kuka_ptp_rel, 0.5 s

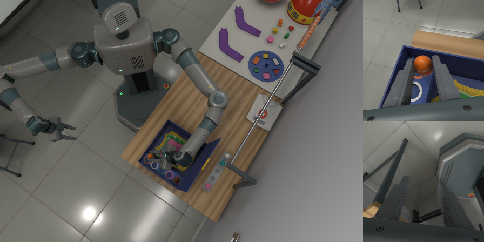R joints 88 87 -90 123 -75 76 -56, 420 -408 113, 0 34 -94, -100 1 0, 51. L joints 89 29 -95 77 134 -69 -76, 641 23 150, -28 -65 -70, -92 39 1, 32. Torso joints 638. Base. Camera 907 132 1586, -29 7 -95, 18 98 1

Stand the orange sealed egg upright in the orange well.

R: PTP_REL {A1 0.05, A2 -0.01, A3 0.03, A4 0.08, A5 -0.01, A6 0.04, A7 0.11}
L: PTP_REL {A1 -3.04, A2 -5.31, A3 0.72, A4 -7.72, A5 -0.80, A6 -4.34, A7 -6.66}
L: GRIP(29.9)
